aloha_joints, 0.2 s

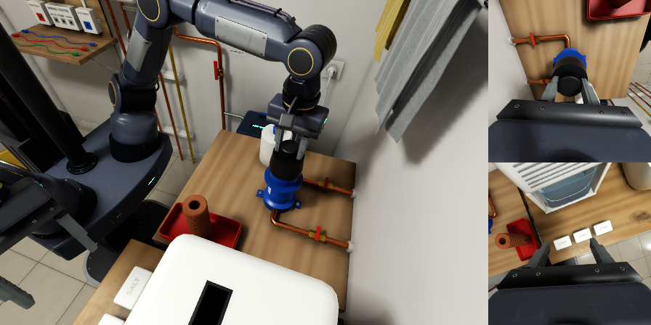R joints -6 -14 8 114 -28 65 28, 365 -253 258, 39 -7 -92, -17 -99 0, 79. L joints -26 41 -24 59 -4 85 94, 569 157 210, 0 0 -100, -100 6 0, 43. Torso joints 474. Camera 641 -250 615, -27 60 -75, 90 43 2
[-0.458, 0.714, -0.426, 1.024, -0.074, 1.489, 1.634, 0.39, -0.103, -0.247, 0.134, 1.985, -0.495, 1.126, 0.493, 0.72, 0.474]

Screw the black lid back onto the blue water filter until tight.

[-0.404, 0.704, -0.322, 1.023, -0.140, 1.490, 1.173, 0.27, -0.103, -0.246, 0.135, 1.984, -0.495, 1.127, 0.493, 0.72, 0.474]
